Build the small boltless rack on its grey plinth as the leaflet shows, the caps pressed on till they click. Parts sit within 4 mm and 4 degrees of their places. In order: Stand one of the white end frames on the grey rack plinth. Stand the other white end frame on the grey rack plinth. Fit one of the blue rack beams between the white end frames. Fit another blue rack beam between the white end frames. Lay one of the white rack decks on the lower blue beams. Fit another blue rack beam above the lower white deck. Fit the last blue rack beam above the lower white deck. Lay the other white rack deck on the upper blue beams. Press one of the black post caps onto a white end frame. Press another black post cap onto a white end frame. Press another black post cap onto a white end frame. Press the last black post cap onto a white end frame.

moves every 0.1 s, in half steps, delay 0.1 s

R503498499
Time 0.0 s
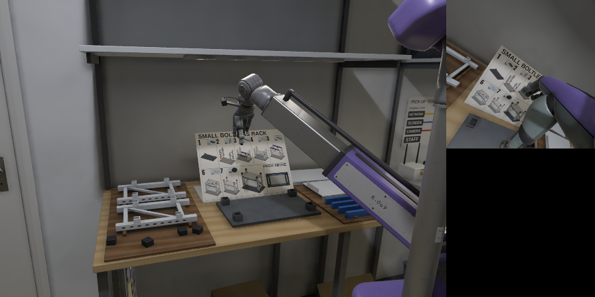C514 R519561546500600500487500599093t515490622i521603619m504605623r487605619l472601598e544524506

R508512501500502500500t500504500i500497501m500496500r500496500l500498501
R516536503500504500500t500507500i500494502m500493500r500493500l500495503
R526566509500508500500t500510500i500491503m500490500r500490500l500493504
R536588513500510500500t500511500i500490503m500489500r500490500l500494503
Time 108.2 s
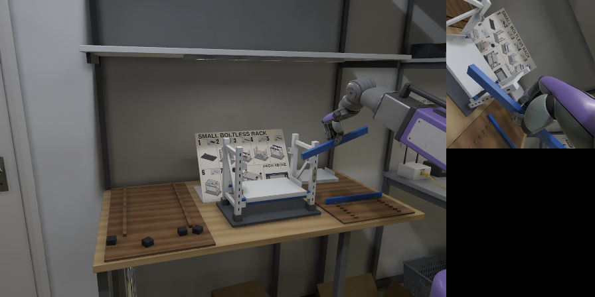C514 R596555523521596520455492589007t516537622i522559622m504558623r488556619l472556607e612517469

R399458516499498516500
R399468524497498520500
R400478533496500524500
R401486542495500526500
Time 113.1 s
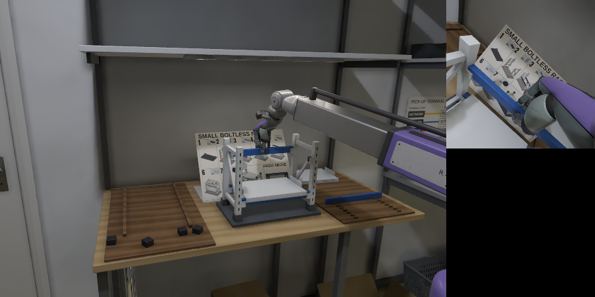C514 R542575555500600495459504591007t515537622i521559622m504558623r488556619l472556607e570528513

R503498499
hold
Rt500510496i499494498m500497499r500498499
Rt500501500i500501500m500501500r500501500
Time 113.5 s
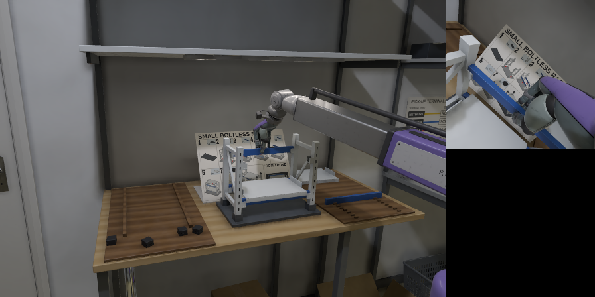C514 R542575555500600495459504591007t515537622i521559622m504558623r488556619l472556607e570528513

Rt500499500l500501500
Rm500501500r500501500
Rt500499500i500501500m500501500r500501500l500502500
Rm500502500r500502500l500502500
Rt500497499i500504500m500504500r500504500l500505500
Rt500496499i500503500
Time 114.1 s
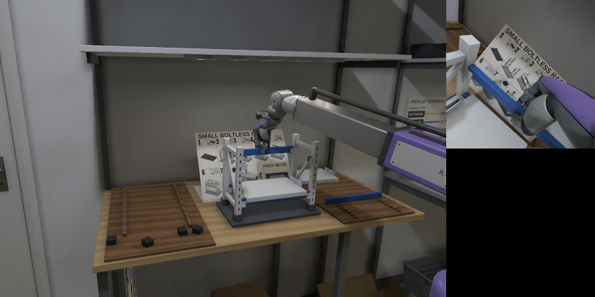C514 R542575555500600495459504591012t515534622i521561622m504561623r488559619l473558608e570528513

Rt500497500i500501500l500503500
Rt500497500i500501500m500502500r500505500l500504500
R503488497t500499501i500501501r500504500l500506500
R503470497
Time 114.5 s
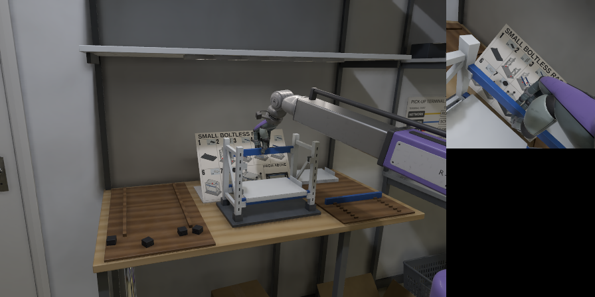C514 R542575555500600495459504591019t515530622i521564622m504564623r488563619l473563608e570528513

R503458499
R503454499
R503466499
R503482497
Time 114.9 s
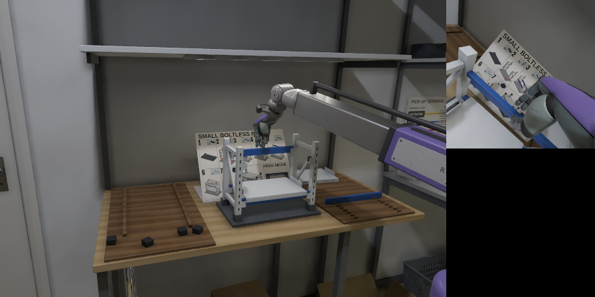C514 R542567555500600495459504591020t515530622i521565623m504565623r488565619l473568608e570521513

hold
hold
hold
R523486495t500499500i500501500m500501500r500501500
